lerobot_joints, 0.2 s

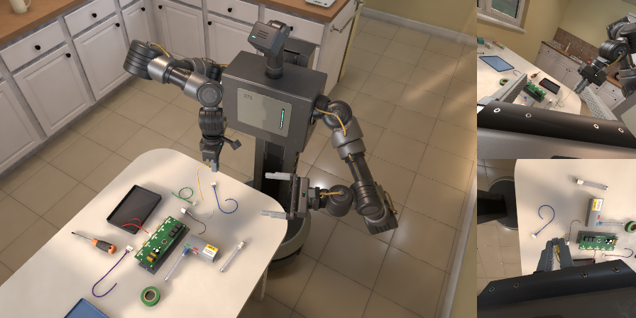R joints 130 13 -100 123 -66 26 -80, 401 -62 258, 9 6 -99, 97 23 10, 12. L joints 45 41 -3 124 -65 15 -82, 490 167 350, 28 -96 -7, -93 -28 21, 110. Torso joints 668. Base. Camera 1087 362 1232, -59 -29 -76, -44 90 0
{"right_j1.pos": 130.2, "right_j2.pos": 13.3, "right_j3.pos": -100.1, "right_j4.pos": 123.3, "right_j5.pos": -65.7, "right_j6.pos": 26.3, "right_j7.pos": -79.6, "right_grip.pos": 11, "left_j1.pos": 45.1, "left_j2.pos": 41.4, "left_j3.pos": -3.4, "left_j4.pos": 123.9, "left_j5.pos": -64.6, "left_j6.pos": 15.4, "left_j7.pos": -82.3, "left_grip.pos": 100, "t1.pos": 668.4, "forward.pos": 0.0, "left.pos": 0.0, "turn_left.pos": 0.0}

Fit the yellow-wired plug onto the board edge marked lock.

{"right_j1.pos": 130.0, "right_j2.pos": 17.6, "right_j3.pos": -104.2, "right_j4.pos": 120.6, "right_j5.pos": -66.8, "right_j6.pos": 20.0, "right_j7.pos": -85.3, "right_grip.pos": 0, "left_j1.pos": 45.2, "left_j2.pos": 41.4, "left_j3.pos": -3.3, "left_j4.pos": 123.8, "left_j5.pos": -64.6, "left_j6.pos": 15.4, "left_j7.pos": -82.3, "left_grip.pos": 100, "t1.pos": 668.0, "forward.pos": 0.0, "left.pos": 0.0, "turn_left.pos": 0.0}
